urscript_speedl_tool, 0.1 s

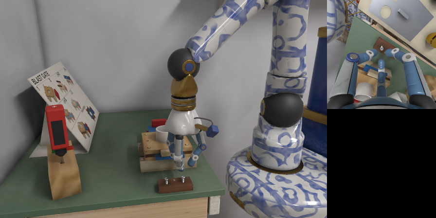R 47 333 571, 1 100 0, -98 1 -20, 22, tips 0 -19 147, 17 9 147, -16 9 147. Base. Camera 1248, 0 31 95, 100 1 0

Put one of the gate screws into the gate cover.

speedl(in_tool([-0.003, -0.001, 0.006, 0.00, 0.00, 0.00]), a=5)
rq_move(216)
set_thumb([0.000, 0.000, 0.000])
set_index([0.000, 0.000, 0.000])
set_middle([0.000, 0.000, 0.000])
set_base([0.000, 0.000, 0.00])
